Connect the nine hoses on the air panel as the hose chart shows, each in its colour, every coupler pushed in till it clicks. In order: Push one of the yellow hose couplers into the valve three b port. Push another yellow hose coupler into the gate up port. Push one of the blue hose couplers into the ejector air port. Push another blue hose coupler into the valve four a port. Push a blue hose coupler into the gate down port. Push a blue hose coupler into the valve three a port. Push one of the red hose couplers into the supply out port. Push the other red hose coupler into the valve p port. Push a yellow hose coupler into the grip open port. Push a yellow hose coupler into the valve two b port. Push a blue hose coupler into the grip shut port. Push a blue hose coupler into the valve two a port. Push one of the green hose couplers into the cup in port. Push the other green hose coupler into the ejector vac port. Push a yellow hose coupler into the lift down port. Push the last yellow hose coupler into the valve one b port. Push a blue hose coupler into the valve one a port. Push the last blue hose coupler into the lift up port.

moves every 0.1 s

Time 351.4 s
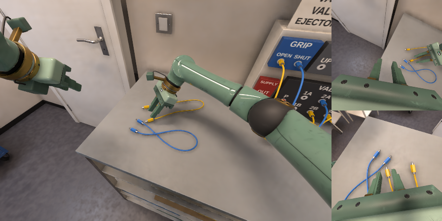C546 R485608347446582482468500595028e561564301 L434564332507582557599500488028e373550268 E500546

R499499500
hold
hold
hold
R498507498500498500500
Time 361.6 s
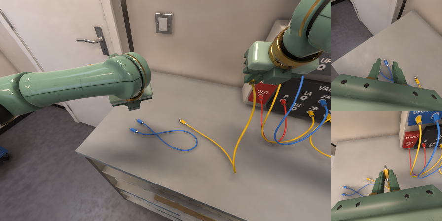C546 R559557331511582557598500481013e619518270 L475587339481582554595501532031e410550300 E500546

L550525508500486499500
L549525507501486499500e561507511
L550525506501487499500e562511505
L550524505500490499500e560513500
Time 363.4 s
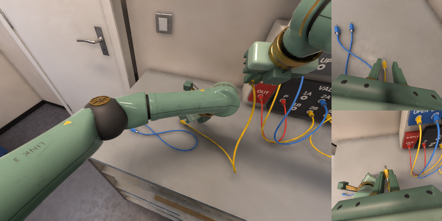C546 R559557331511582557598500481013e619518270 L520608343467582547582500557031e468559298 E500546

hold
L500499500
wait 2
L500508498
L500517497500499500500
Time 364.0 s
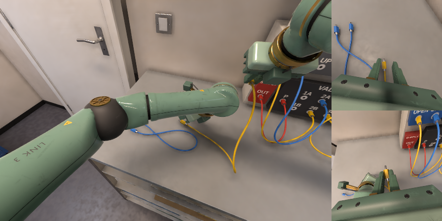C546 R559557331511582557598500481013e619518270 L520610343467582547582500557031e468560298 E500546

L500519497
L500517498
L500513499
L500511499
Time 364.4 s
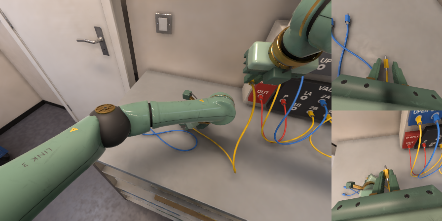C546 R559557331511582557598500481013e619518270 L520617342467582547582500558031e469564296 E500546

L500506499
hold
hold
L500499500500500500469
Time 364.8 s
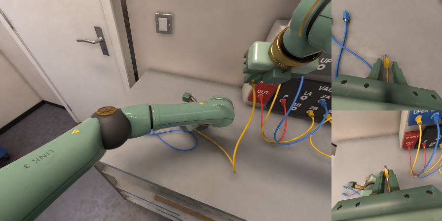C546 R559557331511582557598500481013e619518270 L520619342467582547582500558031e469564296 E500546

hold
hold
hold
R496500499500499500500 L496491500500504500500
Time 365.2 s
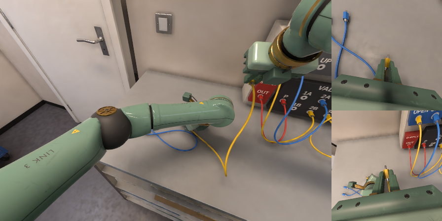C546 R559557331510582557598500482013e619518270 L520619342467582547582500557012e469564296 E500546

R490502499500497500500 L489476500500512500500
R483504499500495500500 L481463499500517500500
R480504499500494500500 L474456498500519500500
R479504499500494500500 L468455495499519501500
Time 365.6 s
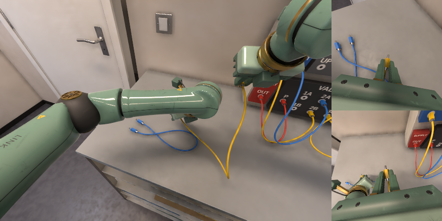C546 R551559331506582557599500489013e617518273 L511602342481582555594499533012e452559303 E500546

R478505499500494500500 L464457492499517501500
R477505499500494500500 L460460490500514501500
R477505499500494500500 L457462489500513501500
R479505498500494500500 L457464488499512501500
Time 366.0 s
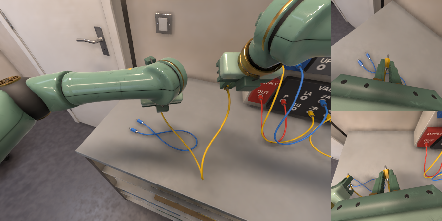C546 R541562331501582557600500498013e611517279 L493585338494581558599500511012e427551304 E500546

R481505498500494500500 L458465487499511501500
R482504499500494500500 L459466488499510500500
R483504499500495500500e491505510 L461468489499510500500e456491483
R484503499500496501500 L466472490499509501500e463493483
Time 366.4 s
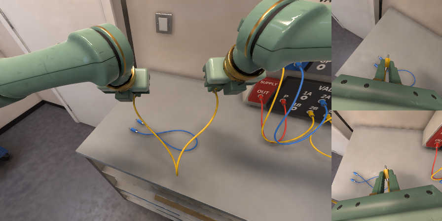C546 R534563331497582557600499506013e607518284 L477572333502582558600499497012e406545298 E500546

R487503499500496501500 L471476491500507501500e470493484
R490502499500497500500 L481482493500505500500
L491492497
hold
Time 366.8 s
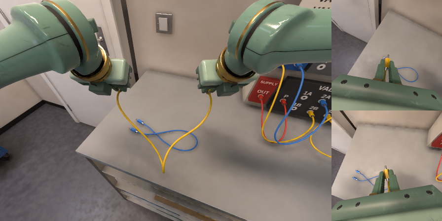C546 R530564331495582557600500509013e605519286 L469565331507582557599500489012e397543293 E500546

hold
hold
L500499499
hold
B499497498
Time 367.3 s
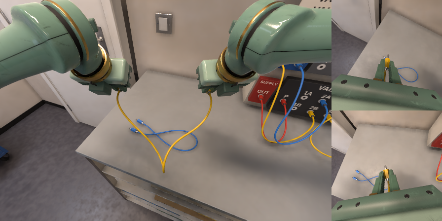C546 R530564331495582557600500509013e605519286 L469565331506582557599500489012e397543293 E500546

B497489491
B495477483
L504498499500500501500 B492466475
B490459470
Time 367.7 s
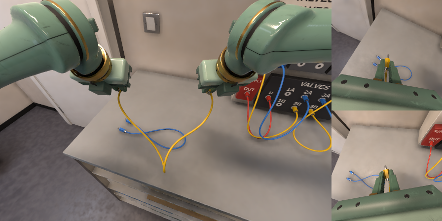C546 R530564330495582557600500509013e609519284 L469565331507582557599499489012e401542294 E500546

B489456467
B489456467
B491460471
B493467477
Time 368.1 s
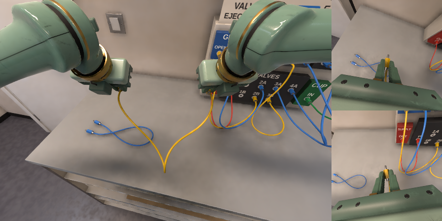C546 R530564331494582557600500509013e607519284 L469564331506582557599500489012e399542294 E500546

B495478484
L497500499 B497489492
B499491493
B499482487
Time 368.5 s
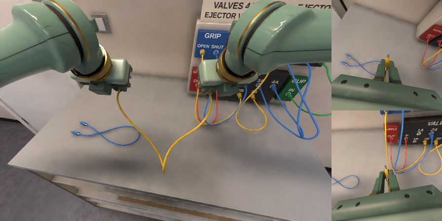C546 R530564331495582557600500509013e606519286 L469564331506582557599500489012e398542294 E500546

B499470479
B498460471
B497454467
B497452466
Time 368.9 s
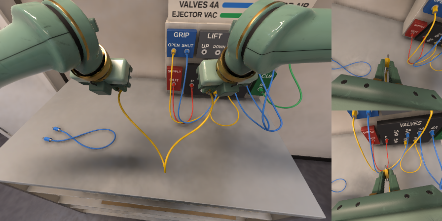C546 R530564331495582557600500509013e605519285 L469564331506582557599500489012e397542293 E500546

B497455468
B498462473
B499473480
B499486490
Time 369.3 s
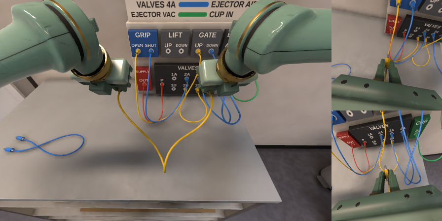C546 R530565331494582557600500510013e604519286 L468564331506582557599501489012e396542293 E500546

hold
hold
hold
hold
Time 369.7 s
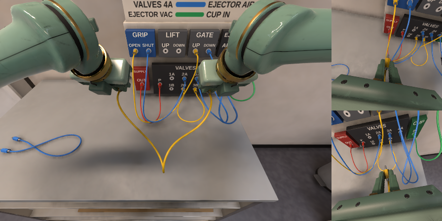C546 R530564330495582557600500509013e605519286 L469564331506582557599500489012e397542293 E500546

hold
hold
hold
hold
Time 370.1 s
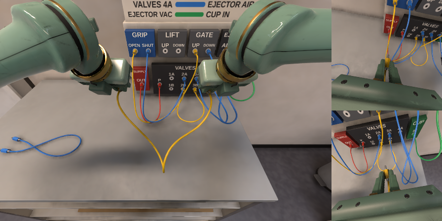C546 R530564331495582557600500509013e605519286 L469564331506582557599500489012e397542293 E500546

R506498505 L516498507500499500500
R511496510 L532497515500498500500
R515496513 L542497520500497500500
R516495514 L547496522501497500500e549496520
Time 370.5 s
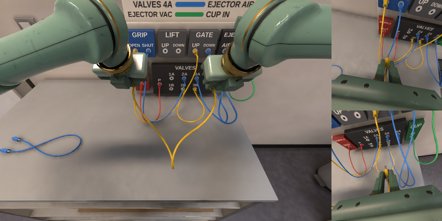C546 R534563334495582557600500509013e607520284 L480564337504582557600500492012e409539300 E500546

R517494516 L550496522501497500500e553499517
R518493517501501500500 L550499522501497499500e554500513
R519493518 L546507523501497499500e551507509
R519494518 L539518523501497499500
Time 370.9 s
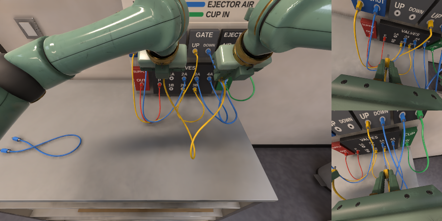C546 R542561342495582557600500509013e611523282 L501565347501582557600501497012e432540305 E500546

R518494517 L524532524
R516494515 L509543526
R514494514 L501548527
R514494514500501500500 L499549527
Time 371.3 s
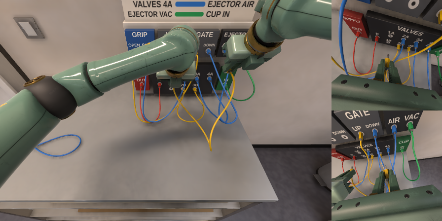C546 R549558348495582557600500509013e614525280 L508579356501582557600500499012e441552305 E500546

R513495512 L500546526
R512496511 L500543526
R511496510 L499536525
R510496509 L499530524
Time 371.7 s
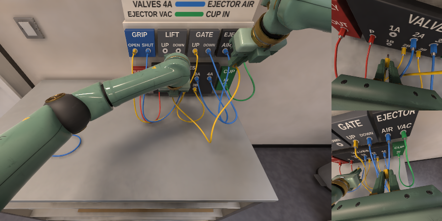C546 R555557354495582557600500508013e614525279 L508599368501582557600500499012e445561303 E500546

R508496507 L499522521
R507497506 L499514518
R504498503 L499507511
hold
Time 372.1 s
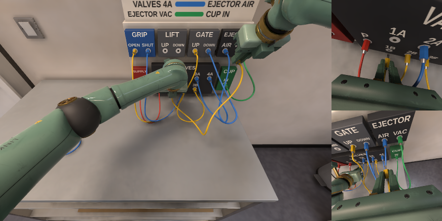C546 R558556357495582557600500508013e615526279 L508608377501582557600500499012e450563302 E500546

hold
hold
L499500500500500501500
hold
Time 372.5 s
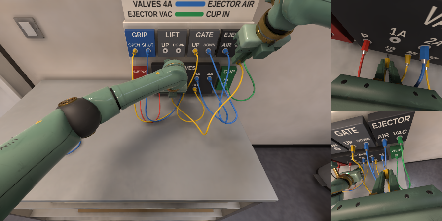C546 R558556357495582557600500508013e615526279 L508608377501582557600500499012e450563302 E500546

hold
L500499499
hold
L501499499
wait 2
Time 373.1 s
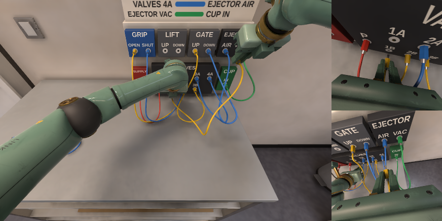C546 R558556357495582557600500508013e615526279 L508608377500582557600500499012e450563302 E500546

hold
L500499501501500500500
L500500503503500500500
L500500505505501499500
L500499506504501500500
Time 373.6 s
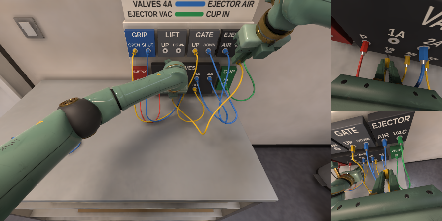C546 R558556357495582557600500508013e615526279 L509608379501580561600500498012e450563302 E500546

L500499505
L500499505
L500499505
L501499505
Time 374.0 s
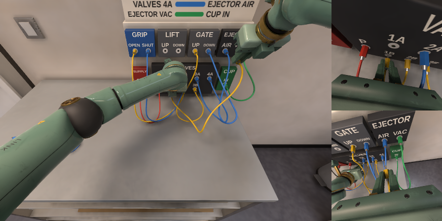C546 R558555357495582557600500508013e615526279 L508608381501579561600501498012e452563302 E500546

L501499506
L501499506
L501499507
L501499508
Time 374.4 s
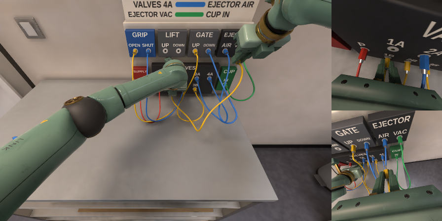C546 R558555357495582557600500508013e615526280 L509608383501579561600501498012e454562302 E500546

hold
L501499503
L501499501
L501499500
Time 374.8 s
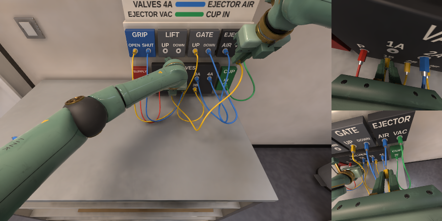C546 R558556357495582557600500508013e615526279 L508608383500579561600501498012e454562302 E500546

hold
L501499500
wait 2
L500499500500500500500
hold
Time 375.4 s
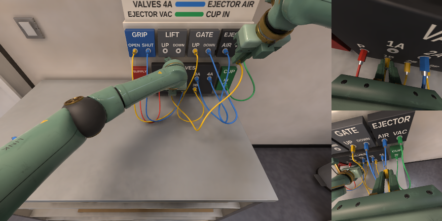C546 R558556357495582557600500508013e615526279 L508608383501579561600501498012e454562302 E500546

hold
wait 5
L500499499500500500516
hold
hold
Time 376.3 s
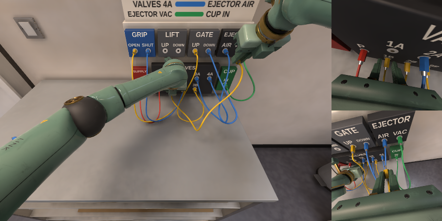C546 R558556357495582557600500508013e615526279 L508608383500579561600501498028e454562302 E500546

hold
L500498499
L500487492501500499500
L501472482
